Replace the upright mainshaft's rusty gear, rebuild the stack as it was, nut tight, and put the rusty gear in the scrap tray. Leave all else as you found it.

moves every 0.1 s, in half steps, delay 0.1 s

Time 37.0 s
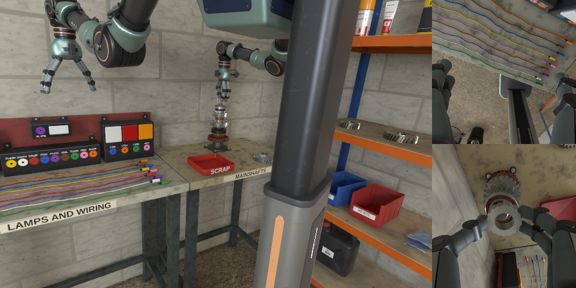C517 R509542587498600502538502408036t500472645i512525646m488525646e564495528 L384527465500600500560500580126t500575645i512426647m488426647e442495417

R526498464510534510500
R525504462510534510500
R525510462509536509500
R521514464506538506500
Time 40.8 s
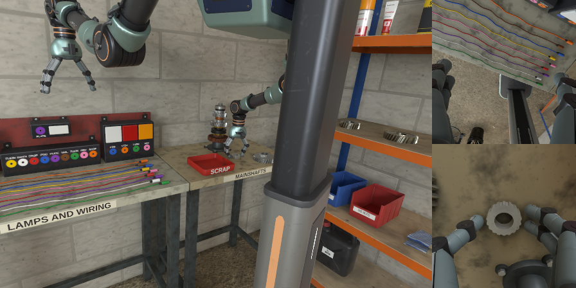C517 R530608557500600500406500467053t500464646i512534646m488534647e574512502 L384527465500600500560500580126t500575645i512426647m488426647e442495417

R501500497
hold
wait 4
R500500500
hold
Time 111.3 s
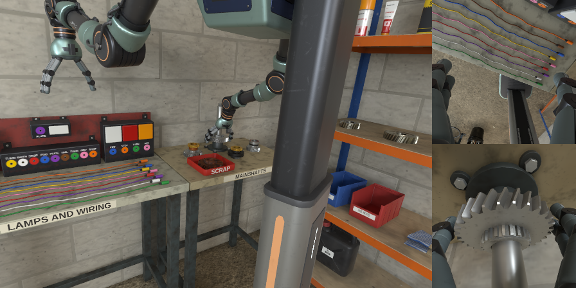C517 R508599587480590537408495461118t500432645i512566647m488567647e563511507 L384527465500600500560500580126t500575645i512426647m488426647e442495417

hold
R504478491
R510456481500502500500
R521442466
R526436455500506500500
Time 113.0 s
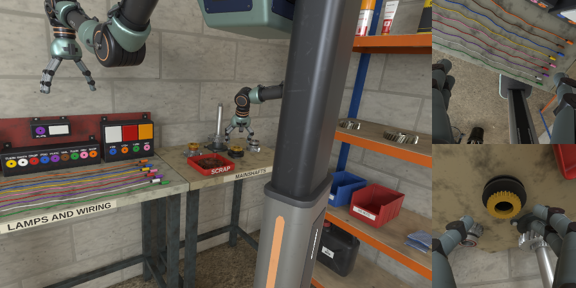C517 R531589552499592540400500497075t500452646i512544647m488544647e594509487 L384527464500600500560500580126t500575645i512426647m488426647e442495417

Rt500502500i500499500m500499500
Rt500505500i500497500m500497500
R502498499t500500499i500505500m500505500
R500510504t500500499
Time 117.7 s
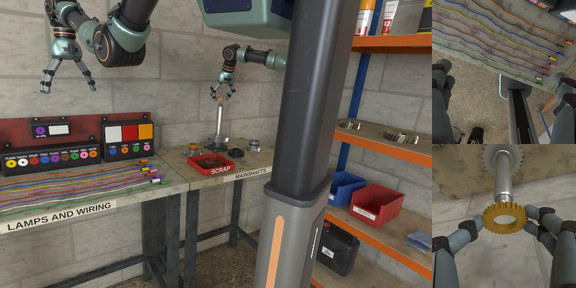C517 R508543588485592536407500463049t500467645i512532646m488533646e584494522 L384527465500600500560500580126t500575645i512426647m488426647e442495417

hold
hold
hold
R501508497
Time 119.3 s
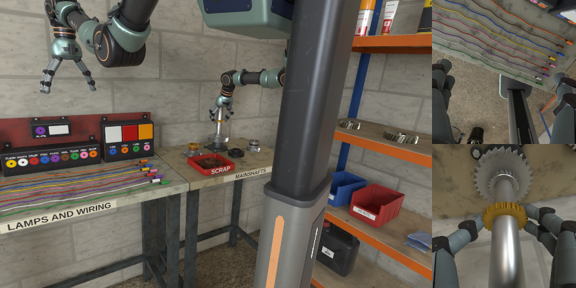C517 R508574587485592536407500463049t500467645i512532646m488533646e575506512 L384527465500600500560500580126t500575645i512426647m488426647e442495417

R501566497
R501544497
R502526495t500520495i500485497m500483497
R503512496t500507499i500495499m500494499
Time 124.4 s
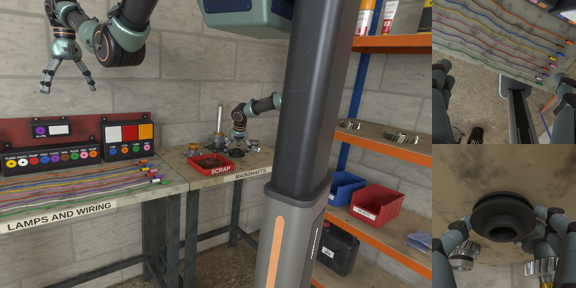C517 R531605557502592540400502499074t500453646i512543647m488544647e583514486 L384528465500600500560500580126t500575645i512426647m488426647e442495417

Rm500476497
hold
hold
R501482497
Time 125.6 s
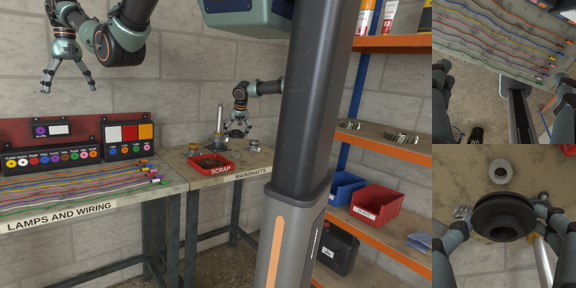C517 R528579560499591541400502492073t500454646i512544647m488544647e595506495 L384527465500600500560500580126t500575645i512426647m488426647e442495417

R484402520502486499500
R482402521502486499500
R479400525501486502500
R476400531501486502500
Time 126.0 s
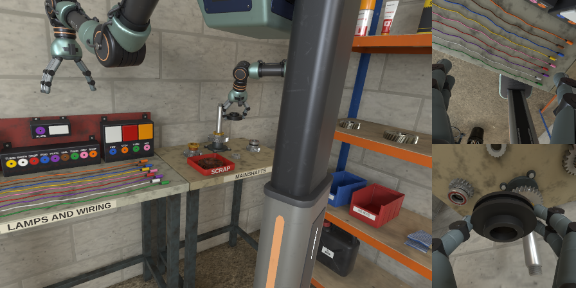C517 R524559565495591540402503482073t500454646i512544647m488544647e600493510 L384527465500600500560500580126t500575645i512426647m488426647e442495417

R473408535500486500500
R471434536500486500500
R469460539500488500500
R465486548502490499500
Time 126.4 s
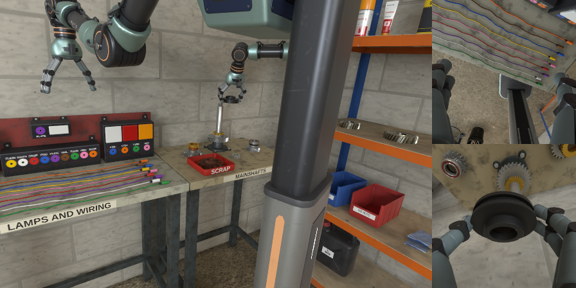C517 R519542572491591540404502473073t500454646i512544647m488544647e599479524 L384527465500600500560500580126t500575645i512426647m488426647e442495417

R459502554503490501500
R461506546501492502500
R469502535
R484498517502498499500
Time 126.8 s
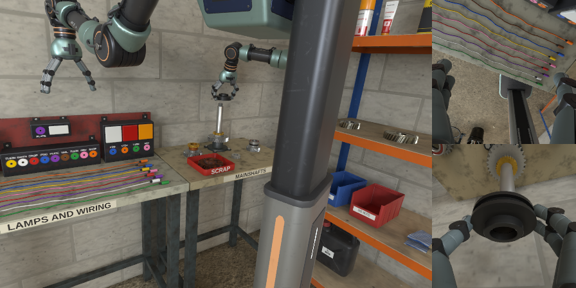C517 R510542585487592538406502465073t500454646i512544647m488544647e587492522 L384527465500600500560500580126t500575645i512426647m488426647e442495417

hold
hold
hold
hold
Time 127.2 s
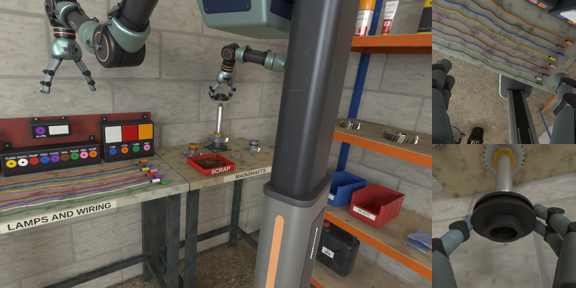C517 R508542587487592538407502464073t500454646i512544647m488544647e583495522 L384527465500600500560500580126t500575645i512426647m488426647e442495417

hold
R500504496
R501516493
R501522493
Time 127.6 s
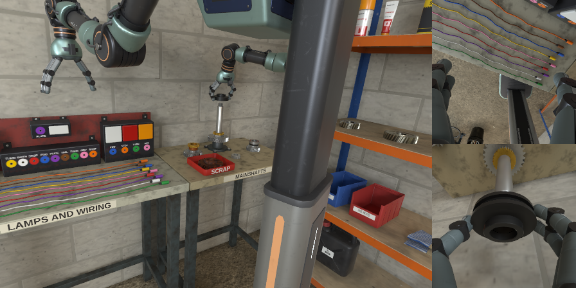C517 R508543588487591539407502464073t500454646i512544647m488544647e582496521 L384527465500600500560500580126t500575645i512426647m488426647e442495417

R502522495
R502522495
R502522495
R502524495
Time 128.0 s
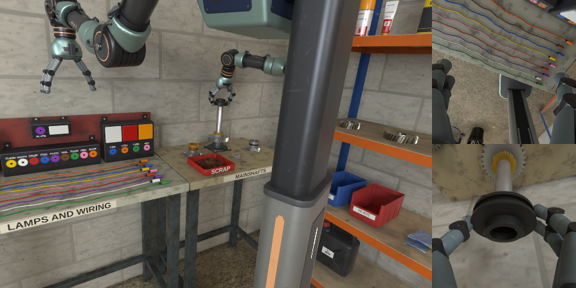C517 R508549587487591539407502464073t500454646i512544647m488544647e581499519 L384527465500600500560500580126t500575645i512426647m488426647e442495417

R500528496
R501540497
R500554496
R501568497
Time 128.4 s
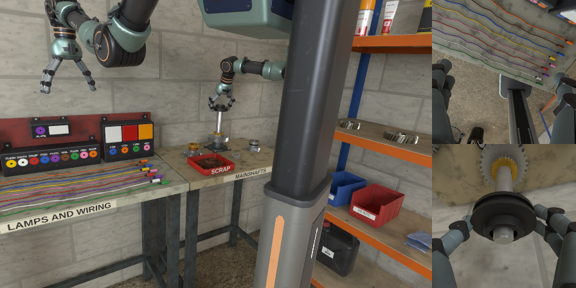C517 R508558587487591538407502464073t500454646i512544647m488544647e579502515 L384527465500600500560500580126t500575645i512426647m488426647e442495417

R501576497
R500574496
R500566496
R501550497
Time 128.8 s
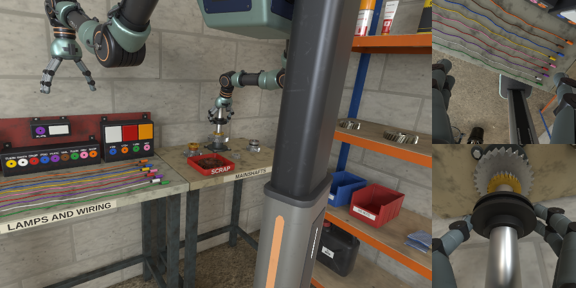C517 R508575587487592538407502464073t500454646i512543647m488544647e573508510 L384527465500600500560500580126t500575645i512426647m488426647e442495417

R501534497
R500520496
R501514497t500521497i500483498m500482498
R501506497t500507500i500494500m500494500
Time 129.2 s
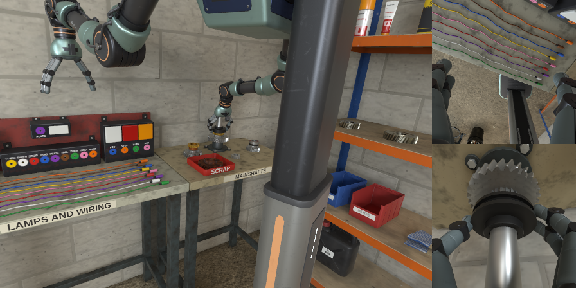C517 R508584587487591538407502464073t500454646i512544647m488544647e568510508 L384527465500600500560500580126t500575645i512426647m488426647e442495417

R501500497t500499500i500501500m500501500
Rt500498500i500502500m500502500
Rt500497500i500503500m500503500
Rt500497500i500504500m500504500
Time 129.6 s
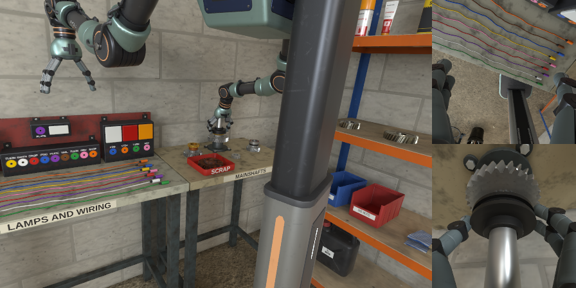C517 R508585587487591539407502464077t500451646i512545647m488546647e567510508 L384527464500600500560500580126t500575645i512426647m488426647e442495417

Rt500495500i500508500m500506500
Rt500497500i500506500
hold
hold
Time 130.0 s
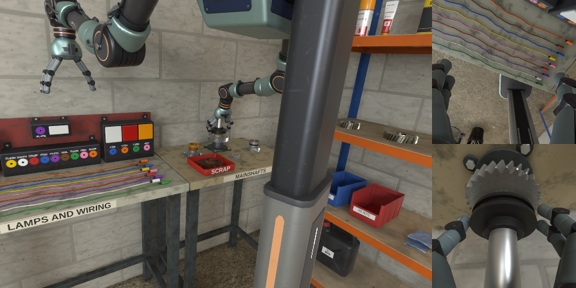C517 R508586587487591539407502464088t500447646i512552647m488551647e567510508 L384527465500600500560500580126t500575645i512426647m488426647e442495417

hold
R501498497
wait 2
R507492478
R514486454
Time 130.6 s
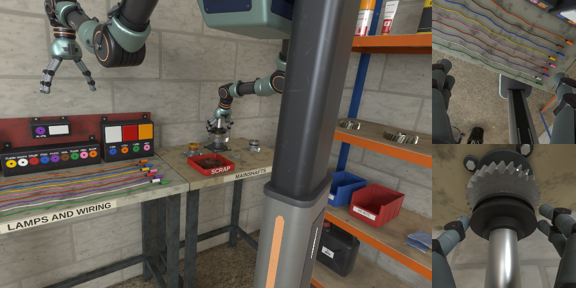C517 R508586587487591539407502464089t500447646i512552647m488552647e567510508 L384527465500600500560500580126t500575645i512426647m488426647e442495417

R516482428500498500500
R510482413
R484490411498494501500
R455498420498490501500t500507500i500496500m500496500
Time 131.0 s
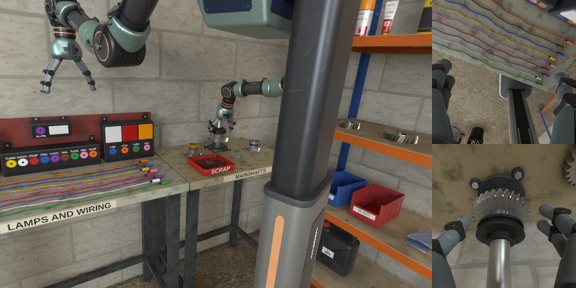C517 R510583576487591539407502463089t500447646i512552647m488552647e577511500 L384527465500600500560500580126t500575645i512426647m488426647e442495417

R428508437498488501500t500508500i500495500m500490500
R410516451497486499500i500495500m500495500
R406518460497484499500t500502500i500495500m500495500
R411518461496486502500i500495500m500497500
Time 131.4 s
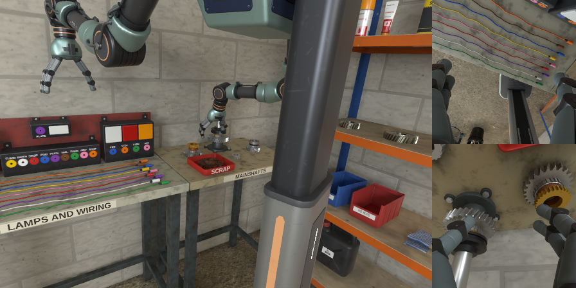C517 R499584560484592536410501457078t500453646i512549647m488547647e568517490 L384527465500600500560500580126t500575645i512426647m488426647e442495417

R434512470498490501500i500495500
R456508478498492501500t500501500
R480502488t500498500i500499500m500499500
Rt500505500i500495500m500495500
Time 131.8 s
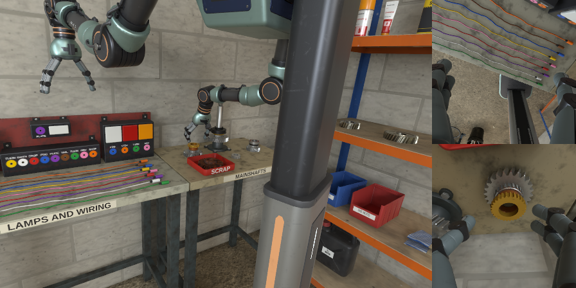C517 R481588553480592533415500448073t500453646i512543647m488543647e554520485 L383527465500600500560500580126t500575645i512426647m488426647e442495417

R502498499t500502500i500499500m500499500
Rt500506500i500495500m500496500
Rt500501500i500502500m500502500
hold
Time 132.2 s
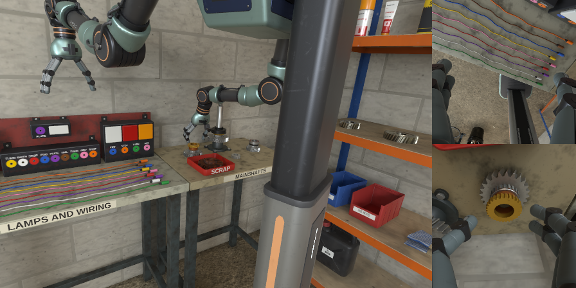C517 R480589552480593532415500447066t500457646i512540647m488540647e553520485 L384527465500600500560500580126t500575645i512426647m488426647e442495417

R501504502m500502500
R498518505i500501500
R496528509t500499500
R494530510
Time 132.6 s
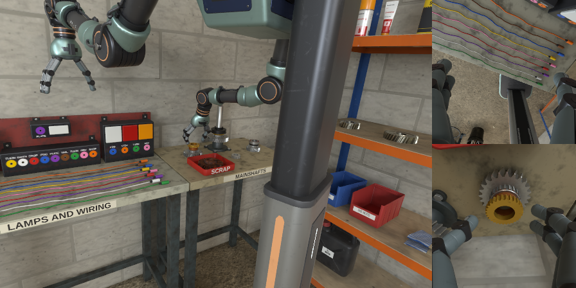C517 R480591553480593532415500447068t500457646i512542647m488542647e553519485 L384527464500600500560500580126t500575645i512426647m488426647e442495417

R494528510t500508500i500492500m500492500
R496520505t500512500i500488500m500488500
R499512503t500512500i500488500m500488500
Rt500502500i500498500m500498500
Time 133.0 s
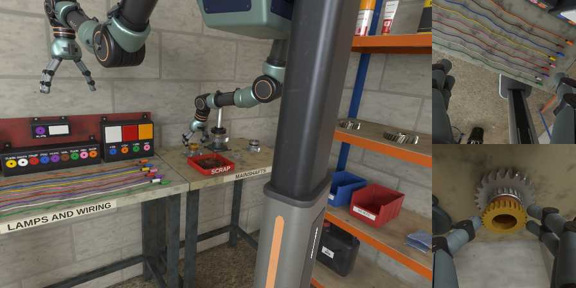C517 R478597555480593532415500447053t500464646i512535647m488535647e549519488 L384527465500600500560500580126t500575645i512426647m488426647e442495417

R502500499t500509498i500494499m500493499
Rt500520495i500486497m500485497
Rt500526491i500481495m500480494
Rt500525492m500480495
Rt500527491i500479495m500477494
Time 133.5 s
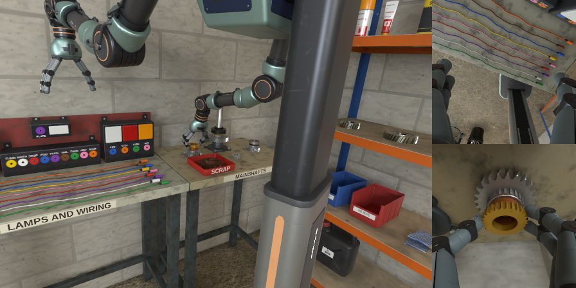C517 R478598556480592532415500447049t500467645i512533646m488534647e548519488 L384527465500600500560500580126t500575645i512426647m488426647e442495417

hold
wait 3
R502482499
R503462501
R505438504
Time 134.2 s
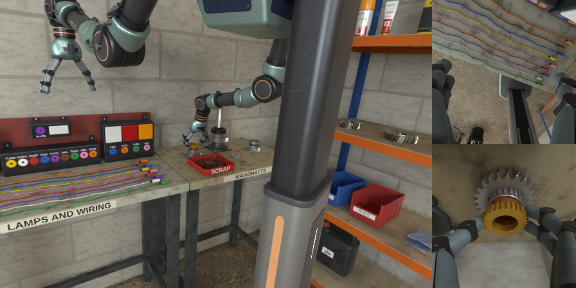C517 R478597556480593532415500447049t500467645i512533646m488534646e549519488 L384527465500600500560500580126t500575645i512426647m488426647e442495417

R510418506500502500500
R516404514500506500500
R523400522500508500500
R525398525500508500500
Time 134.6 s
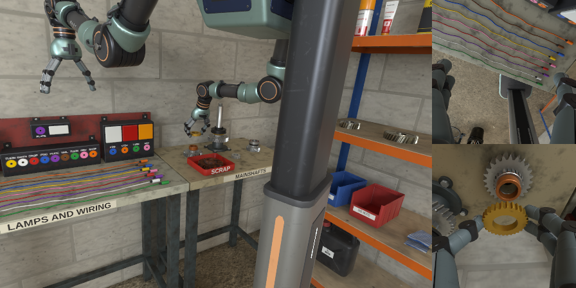C517 R480581558481593533414500449049t500467645i512533646m488534646e554519489 L384527465500600500560500580126t500575645i512426647m488426647e442495417

R526400527500506500500
R528400531500506500500
R530404531500508500500
R535406536502510499500
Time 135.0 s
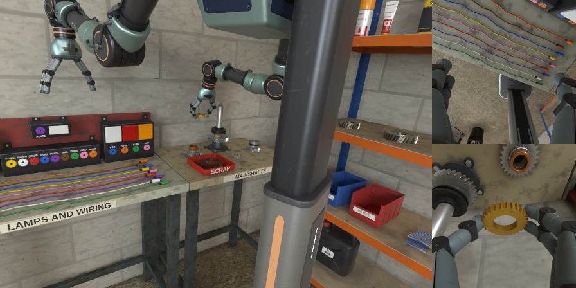C517 R486559564482593533411500454049t500467645i512533646m488534646e561515499 L384527465500600500560500580126t500575645i512426647m488426647e442495417

R541416539502508499500
R544438544500508500500
R547468545500506500500
R554492555500506500500
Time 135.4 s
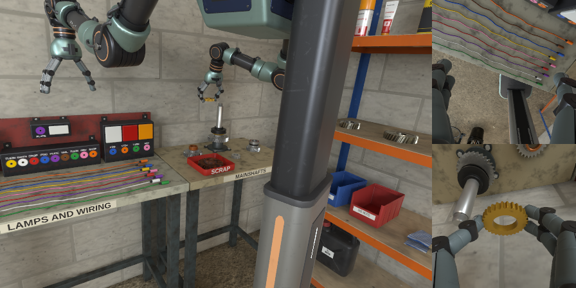C517 R494542573485592535409500459049t500467645i512533646m488534646e570507513 L384527465500600500560500580126t500575645i512426647m488426647e442495417

R559506559500506500500
R552508551
R537502535
R520500516
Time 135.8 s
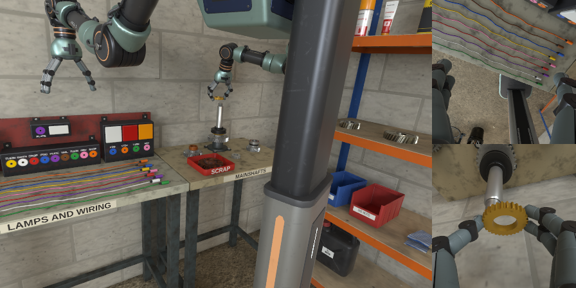C517 R506543585486592535407500463049t500467645i512533646m488534646e581496521 L384527465500600500560500580126t500575645i512426647m488426647e442495417

hold
hold
hold
hold
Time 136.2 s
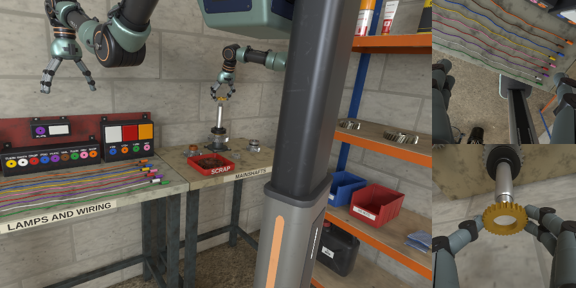C517 R508543588486592535407500463049t500467645i512533646m488534646e583494523 L384527465500600500560500580126t500575645i512426647m488426647e442495417

hold
R503508496
R503518496
R502524495
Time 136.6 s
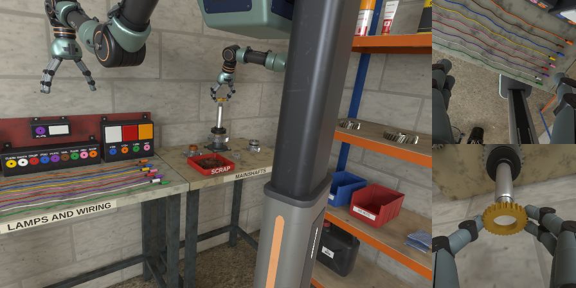C517 R508545588486592535407500463049t500467645i512533646m488534646e583495522 L384527465500600500560500580126t500575645i512426647m488426647e442495417

R502524495
R503524496
R501524497
R501526497
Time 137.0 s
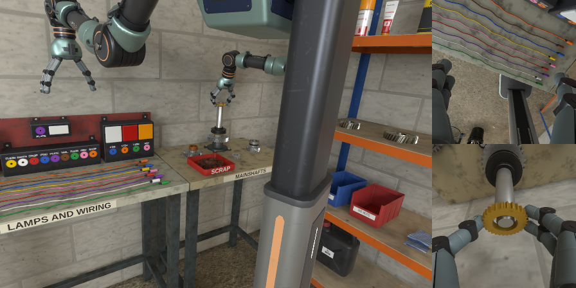C517 R509551588486592536407500463049t500467645i512533646m488534646e582497520 L384527465500600500560500580126t500575645i512426647m488426647e442495417

R501528497
R503540496
R501552497
R501568497500502500500
